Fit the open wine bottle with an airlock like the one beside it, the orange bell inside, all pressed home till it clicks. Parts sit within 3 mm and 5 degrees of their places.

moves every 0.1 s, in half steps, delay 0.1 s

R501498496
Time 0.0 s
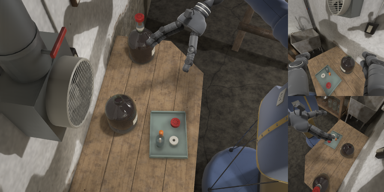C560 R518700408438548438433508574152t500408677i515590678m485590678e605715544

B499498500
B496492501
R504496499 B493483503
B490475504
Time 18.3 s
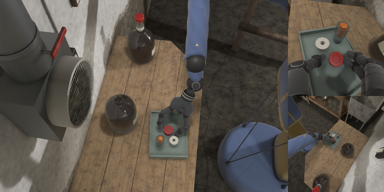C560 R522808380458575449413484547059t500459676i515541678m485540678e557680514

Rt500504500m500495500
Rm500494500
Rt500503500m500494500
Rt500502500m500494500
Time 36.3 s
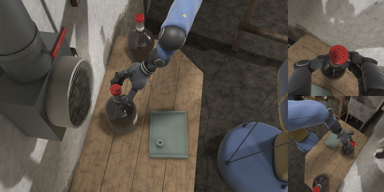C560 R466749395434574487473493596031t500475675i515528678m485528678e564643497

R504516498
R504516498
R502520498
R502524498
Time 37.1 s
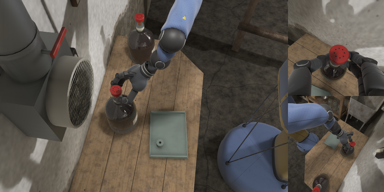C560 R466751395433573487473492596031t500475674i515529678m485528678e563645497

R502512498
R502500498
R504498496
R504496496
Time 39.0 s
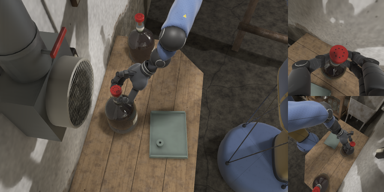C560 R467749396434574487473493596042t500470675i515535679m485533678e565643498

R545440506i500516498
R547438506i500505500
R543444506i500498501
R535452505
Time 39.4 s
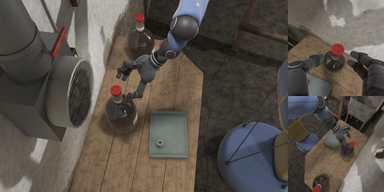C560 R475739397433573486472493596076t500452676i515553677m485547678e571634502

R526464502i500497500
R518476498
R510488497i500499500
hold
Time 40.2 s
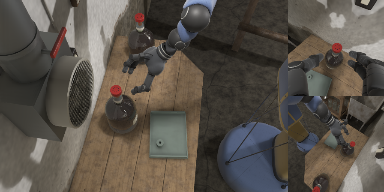C560 R482729399434574487472493596075t500451676i515549678m485548678e575629504

hold
hold
hold
hold
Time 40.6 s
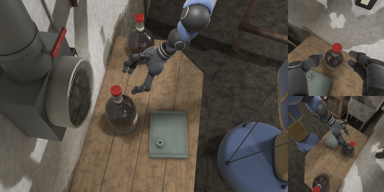C560 R482729399434574487472493596075t500451676i515549678m485548678e575629504

hold
hold
hold
hold
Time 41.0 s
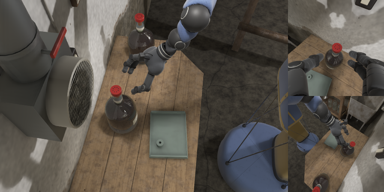C560 R482729399434574487472493596075t500451676i515549678m485548678e575629504

done
